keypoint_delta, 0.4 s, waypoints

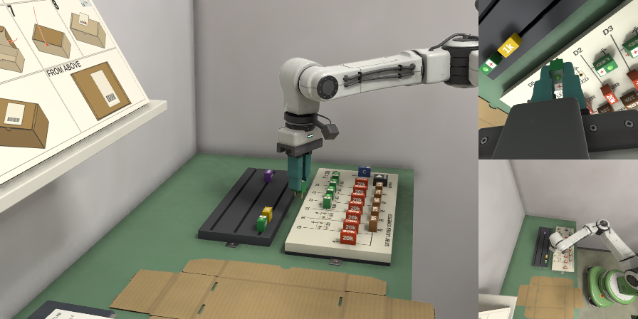R 126 462 1290, 0 100 1, 68 0 74, 15. Base. Camera 530, 0 30 95, 100 0 0

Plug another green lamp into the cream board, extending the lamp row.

R541509489503499524496499474 B500500500
